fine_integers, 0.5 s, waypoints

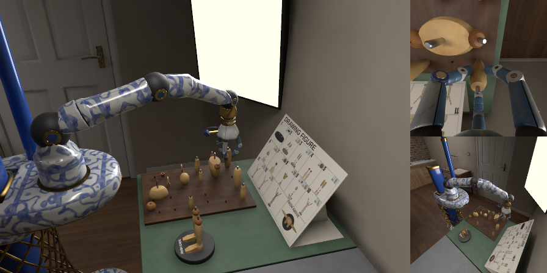R 661 193 82, 0 0 -100, 50 87 0, 27, tips 0 -22 146, 18 10 146, -19 11 146. Base. Camera 332 -933 828, 18 85 -49, 98 -21 -2
66066,19314,8175,8158,30332,-17,2694,0,-2157,14624,1793,1015,14613,-1935,1095,14631,0,0,0

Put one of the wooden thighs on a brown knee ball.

65201,16111,14984,8158,30332,-15,1200,0,-1249,14321,792,415,14213,-827,503,14130,1,-8,1
